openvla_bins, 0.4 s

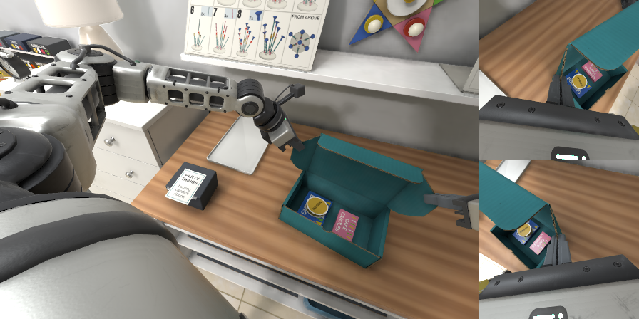R 413 83 426, -14 2 99, 97 -18 15, 1. L 161 -39 544, 68 42 60, 14 73 -67, 1. Base. Head 40 46. Camera 564, 0 -69 -72

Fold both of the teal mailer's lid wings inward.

113 133 127 135 170 167 0 130 140 119 133 93 82 0 128 128 128 128 128
